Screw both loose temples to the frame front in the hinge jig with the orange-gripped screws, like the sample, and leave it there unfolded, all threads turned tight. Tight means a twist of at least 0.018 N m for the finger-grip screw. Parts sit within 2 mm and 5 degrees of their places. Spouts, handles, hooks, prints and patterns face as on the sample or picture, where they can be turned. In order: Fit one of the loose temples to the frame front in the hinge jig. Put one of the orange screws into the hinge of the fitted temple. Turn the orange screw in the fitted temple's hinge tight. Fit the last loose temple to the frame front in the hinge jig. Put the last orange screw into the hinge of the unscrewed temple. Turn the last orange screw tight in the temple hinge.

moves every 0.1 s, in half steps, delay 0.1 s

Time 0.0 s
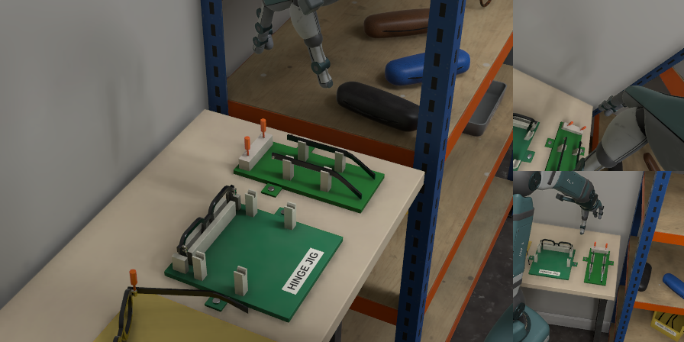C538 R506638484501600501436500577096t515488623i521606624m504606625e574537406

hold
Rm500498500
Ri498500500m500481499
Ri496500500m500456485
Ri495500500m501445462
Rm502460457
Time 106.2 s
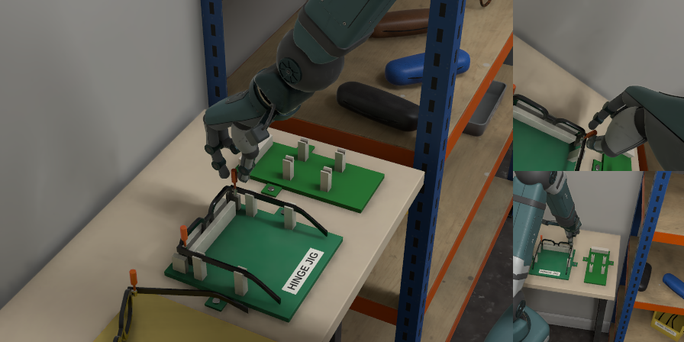C538 R486674474500600500426500567000t508537625i524558626m506545569e550551422

Rt505510498i498490497
Rt510513497i495486496
Rt513509498i496490497
hold
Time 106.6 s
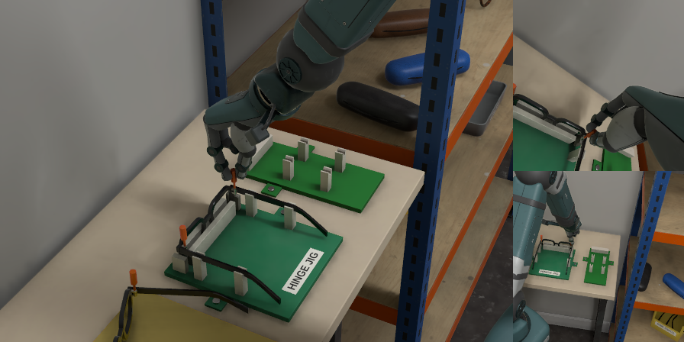C538 R486674475500600500426500567000t510542624i522553626m506545569e550551422

Rt511509497i497490496
R500502500t510511496
Rt511513495i498488495
Rt510514495
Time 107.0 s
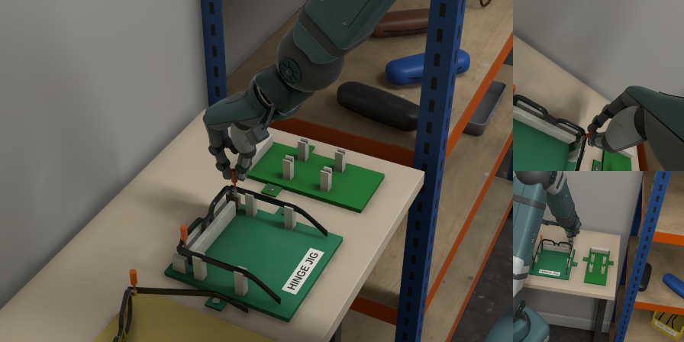C538 R486674475500600500426500567000t511539624i520554626m506545569e550551422

Rt510515494i499487494
Rt510516494i499486494
hold
Rt506500500i498502500
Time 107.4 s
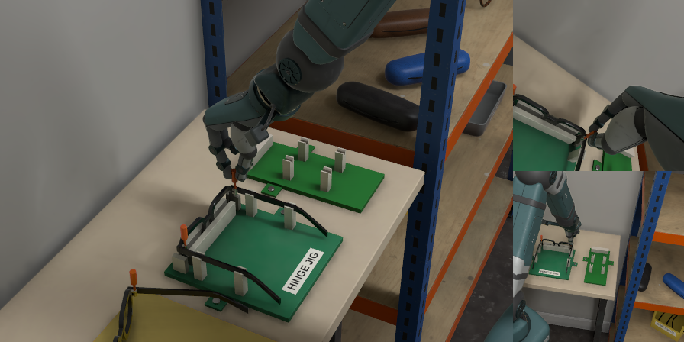C538 R486674474500600500426500567000t511539624i518554626m506545569e550551422

Rt506498500i498504500
Rt505496500i498505500
Rt501497500i500503500
Rt496498500i504502500
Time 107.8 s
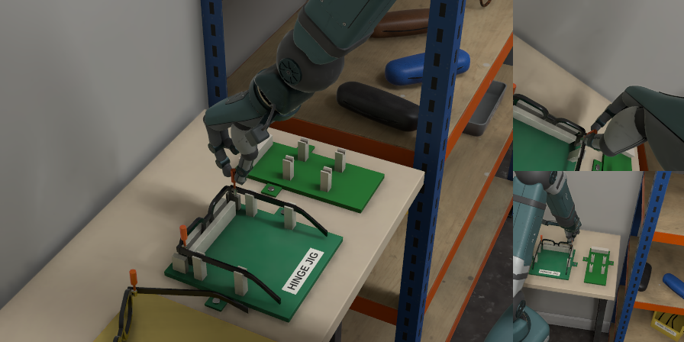C538 R486674475500600500426500567002t517535624i516559626m507545569e550551422

Rt492501500i508499500
Rt490504500i508497500
Rt494506499i505495499
Rt502509499i500492499
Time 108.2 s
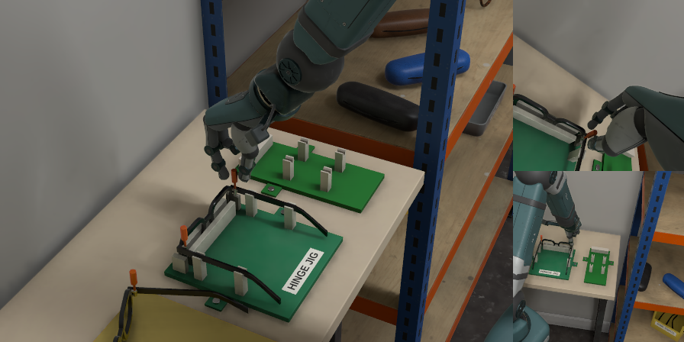C538 R486674475500600500426500567000t507538624i525557626m506545569e550551422

Rt509512498i496488497
Rt511514497i495486496
Rt512508498i497490497
Rt512509497i498491496
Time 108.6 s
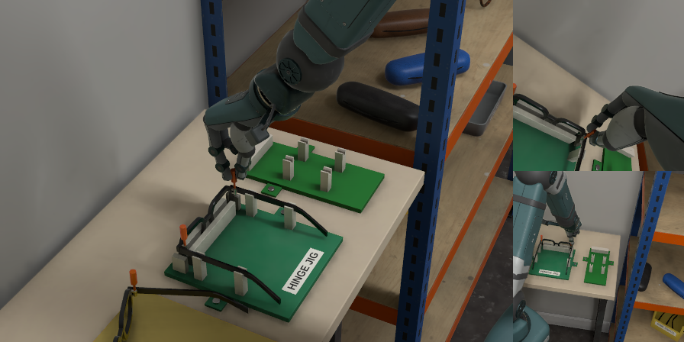C538 R486674475500600500426500567000t510541624i521554626m506545569e550551422

Ri498490495
Rt511512496i498488495
Rt510514495
Rt509515494i499486494
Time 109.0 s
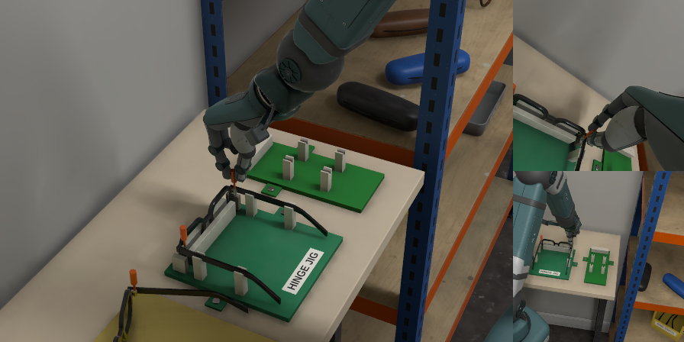C538 R486674475500600500426500567000t513540625i520555626m506545569e550551422

Ri499485494
Rt508516494
Rt508517493
Rt502499499i500501499
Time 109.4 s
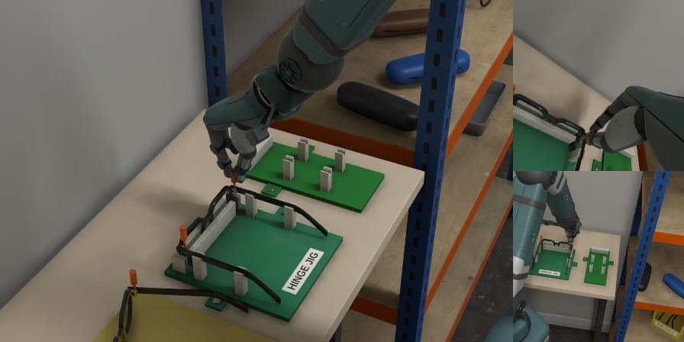C538 R486674475500600500426500567000t517539625i516556626m506545569e550551422

Rt500496499i499504499
Rt499496500i499504500
Rt496497500i502503500
Rt492500500i506500500
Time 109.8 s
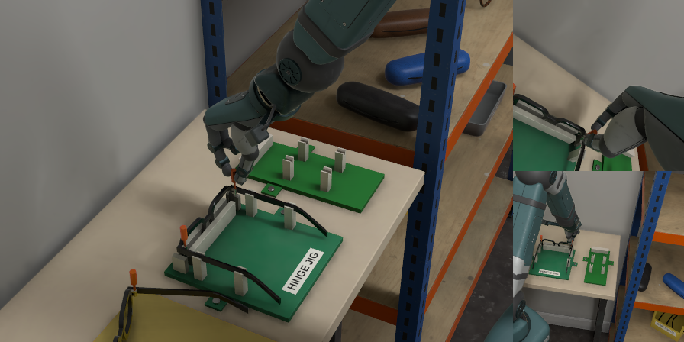C538 R486674475500600500426500567002t516535624i516560626m507545569e550551422

Rt491503500i509497500
Rt492504500i507496500
Rt499507499i502494499
Rt506511498i497489497
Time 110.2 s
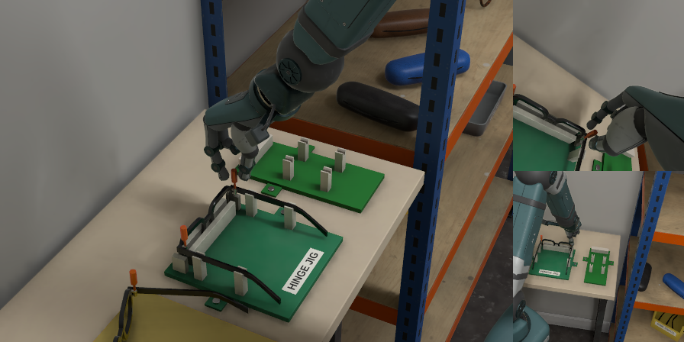C538 R486674475500600500426500567000t506538624i525557626m506545569e550551422

Rt511514497i495486496
Rt512509498i496490497
Ri497491497
Rt512510497
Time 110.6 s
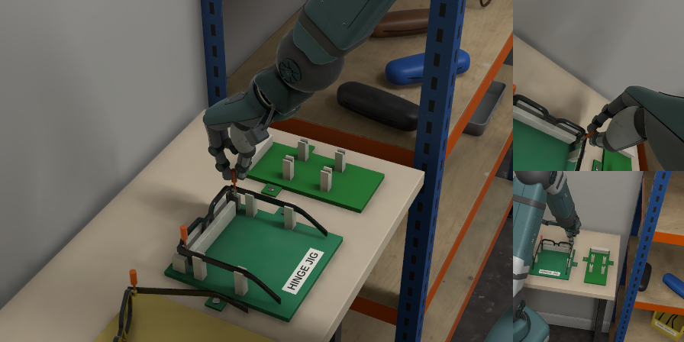C538 R486674475500600500426500567000t510540624i520554626m506545569e550551422

Rt511512496i499490496
Rt510514495i499488495
Rt510515494i499487494
Rt509515494i499486494
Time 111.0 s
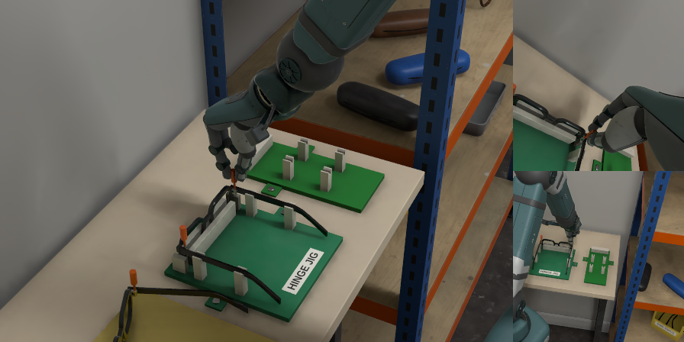C538 R486674475500600500426500567000t512539624i518555626m506545569e550551422

Rt509516494i500485494
hold
Rt501500499i500501500
Rt500497499i500503500
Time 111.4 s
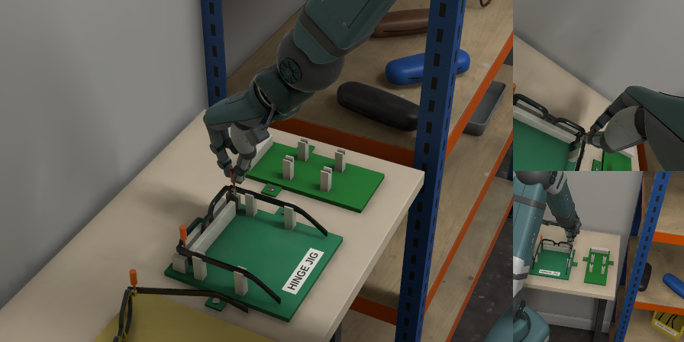C538 R486674475500600500426500567000t517538625i516556626m506545569e550551422

Rt500496500i500504500
Rt498497500i501503500
Rt494499500i504501500
Rt491502500i508498500
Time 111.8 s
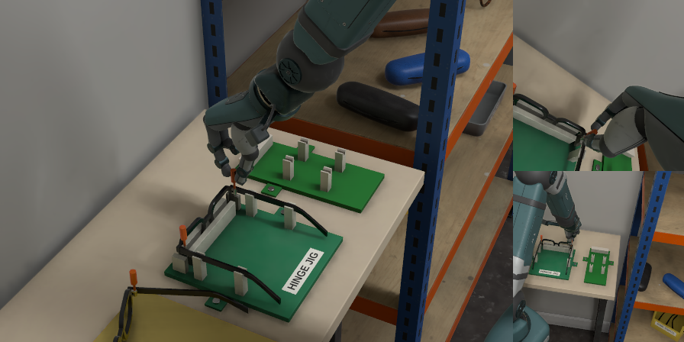C538 R486674475500600500426500567002t515535624i517560626m506545569e550551422

Rt491504500i508496500
Rt496506499i505495499
Rt503509499i499491498
Rt509513497i495487496
